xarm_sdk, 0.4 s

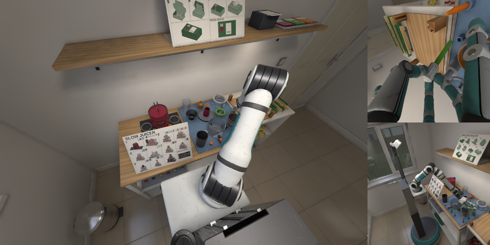R 497 -551 207, 29 -66 -69, 83 54 -16, 15, tips 0 -15 145, 100 -33 140, 9 13 145, -9 13 145, -100 -33 140. Base. Head -20 52. Camera 13 158 913, 58 -21 -79, -34 -94 0
arm.set_servo_cartesian([496.8, -550.9, 206.9, -166.8, 44.5, 132.4])
arm.set_gripper_position(82)
arm.move_thumb(0.0, -14.7, 144.8)
arm.move_index(99.9, -32.6, 139.9)
arm.move_middle(9.2, 13.4, 145.4)
arm.move_ring(-8.8, 13.3, 145.3)
arm.move_little(-99.9, -32.6, 139.9)
base.move(0.0, 0.0, 0.0)
head.move(-20.0, 52.0)

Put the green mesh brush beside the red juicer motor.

arm.set_servo_cartesian([505.5, -475.6, 255.7, -150.1, 38.8, 149.1])
arm.set_gripper_position(4)
arm.move_thumb(0.0, 8.3, 128.8)
arm.move_index(99.7, -32.5, 140.5)
arm.move_middle(-3.7, -5.2, 131.3)
arm.move_ring(3.4, -5.2, 131.4)
arm.move_little(-99.7, -32.5, 140.5)
